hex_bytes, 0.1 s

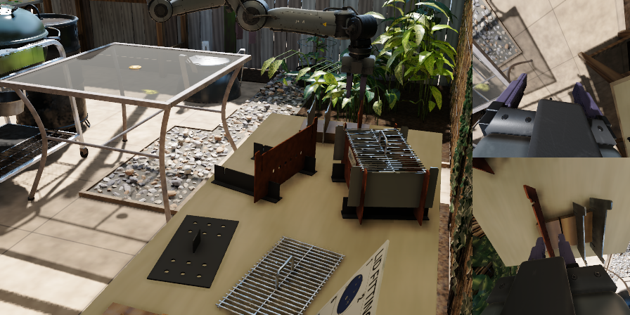R 373 488 1594, -1 100 0, -95 -1 32, 29. L 41 445 2262, 0 100 0, 50 0 -87, 94. Base. Camera 661, 0 40 91, 100 0 0

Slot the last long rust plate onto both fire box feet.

7277A28207F78007E2AFC800800800800800800000800800800
